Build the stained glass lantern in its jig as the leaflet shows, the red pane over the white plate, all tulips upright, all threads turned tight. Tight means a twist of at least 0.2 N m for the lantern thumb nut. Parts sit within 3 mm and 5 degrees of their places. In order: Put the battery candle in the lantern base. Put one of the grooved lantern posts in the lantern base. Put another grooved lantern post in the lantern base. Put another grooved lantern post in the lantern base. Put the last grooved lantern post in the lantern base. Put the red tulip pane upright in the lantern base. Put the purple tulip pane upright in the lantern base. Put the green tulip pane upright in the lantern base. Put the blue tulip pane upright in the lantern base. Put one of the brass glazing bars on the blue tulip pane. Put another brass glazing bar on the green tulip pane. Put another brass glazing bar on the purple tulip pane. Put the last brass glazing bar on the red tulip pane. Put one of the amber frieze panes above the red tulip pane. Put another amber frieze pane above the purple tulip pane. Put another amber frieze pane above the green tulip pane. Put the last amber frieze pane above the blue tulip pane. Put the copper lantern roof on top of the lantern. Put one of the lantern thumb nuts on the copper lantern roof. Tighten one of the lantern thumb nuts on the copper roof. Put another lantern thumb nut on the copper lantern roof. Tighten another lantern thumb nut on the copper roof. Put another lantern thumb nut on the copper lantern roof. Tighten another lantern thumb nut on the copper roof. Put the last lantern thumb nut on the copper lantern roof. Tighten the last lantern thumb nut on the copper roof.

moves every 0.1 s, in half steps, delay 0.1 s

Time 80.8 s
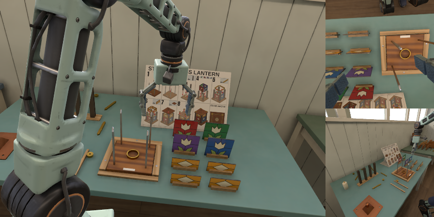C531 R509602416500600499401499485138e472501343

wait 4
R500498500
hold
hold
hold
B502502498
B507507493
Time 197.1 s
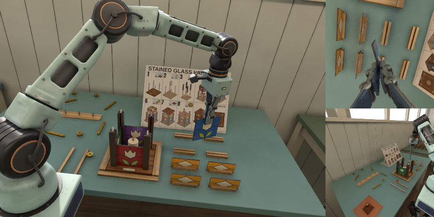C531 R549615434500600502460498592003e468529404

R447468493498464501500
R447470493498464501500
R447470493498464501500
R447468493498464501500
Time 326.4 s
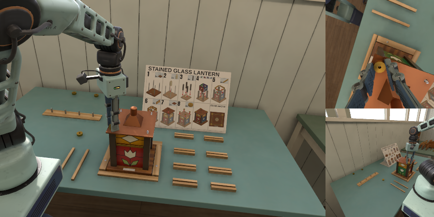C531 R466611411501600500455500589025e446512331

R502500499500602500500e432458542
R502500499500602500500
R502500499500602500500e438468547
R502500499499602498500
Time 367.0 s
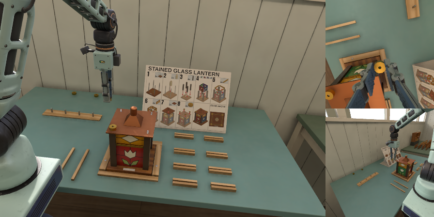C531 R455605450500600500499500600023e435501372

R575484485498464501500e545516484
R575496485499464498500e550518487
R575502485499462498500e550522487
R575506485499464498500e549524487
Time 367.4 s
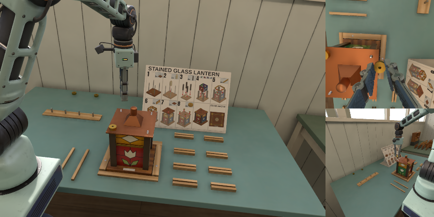C531 R471602447500600500471500596023e443504368

R573512485500464500500e551528489
R571516486500464500500e549528489
R563518487499470498500e544526491
R551516489499476498500
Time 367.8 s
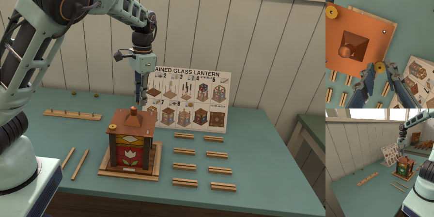C531 R487605444500600500446500584023e455510366

R533510493499482498500
R520504495499484498500
R510502499499456498500
R503500501500424500500e526522483
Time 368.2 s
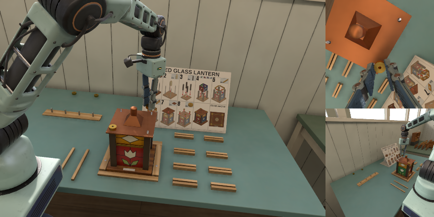C531 R494607442501600499433501574023e460514365

R500500500500410500500
R499500498498408501500e533528480
R500500500498408501500
R500502500498408501500
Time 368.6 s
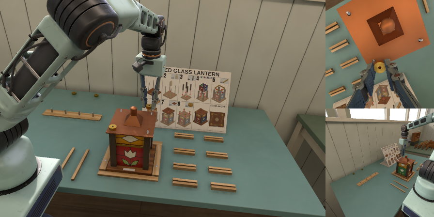C531 R494607442501600499401501515023e466519361

R500502500500410500500e531532485
R500500500500408500500
R500500500498408501500
R500500500498414501500e528534490
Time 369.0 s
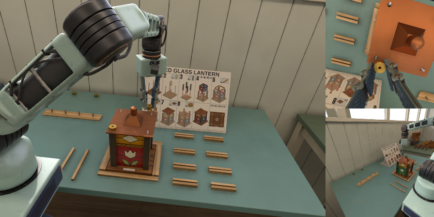C531 R494607442501600500415501448023e473525357

R500500500500446500500
R500500500500482500500
R498500501
hold
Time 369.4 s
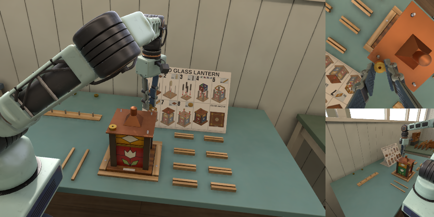C531 R494607442501600500436500423023e477530356

hold
R501500497
R504502494
R509504490
R513506489
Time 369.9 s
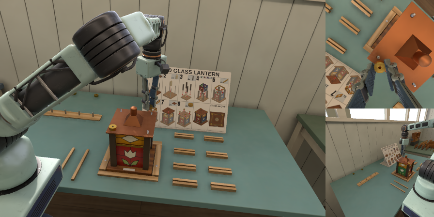C531 R495607442501600500436500423023e477530356

R512506492
R508506493
R503506497
R500508500
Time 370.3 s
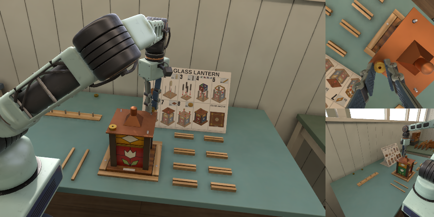C531 R497608440500600500436500423023e477531354

R500510500
R500510500
R500508500
R500504500
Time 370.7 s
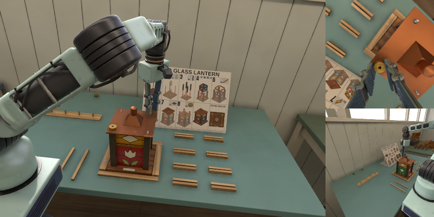C531 R497610439501600500436500424023e478531354

R500502500
hold
hold
R500502500502542499500
R500502500502584499500e479472507
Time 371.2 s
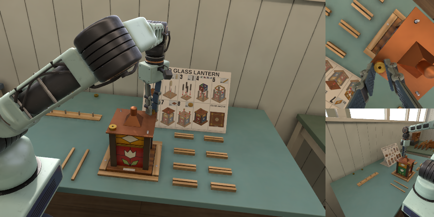C531 R497611440501600500433500426023e478531355

R500502500500602500500
R500502500500602500500e471466514
R500502500502600499500
R500502500502600499500e468468517
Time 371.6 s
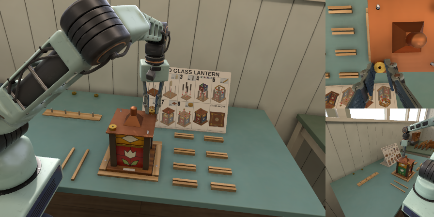C531 R497611439500600500400500493023e472525357

R500502500500598500500
R500502500500600500500e469472521
R500502500500600500500
R500502500500600500500e469476521
